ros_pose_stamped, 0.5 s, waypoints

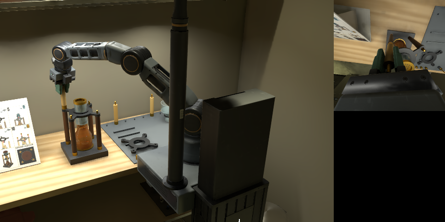R 581 361 307, 24 7 -97, 25 -97 -1, 21. Base. Camera -929 735 880, 78 -47 -41, -51 -86 2
pose: {position: {x: 0.5815, y: 0.3607, z: 0.3067}, orientation: {x: -0.984, y: -0.126, z: -0.126, w: 0.019}}
gripper: {position: 0.0210}
base: {forward: 0.0000, left: 0.0000, turn_left: 0.000}

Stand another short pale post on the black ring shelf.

pose: {position: {x: 0.5804, y: 0.3602, z: 0.3093}, orientation: {x: -0.984, y: -0.127, z: -0.125, w: 0.015}}
gripper: {position: 0.0360}
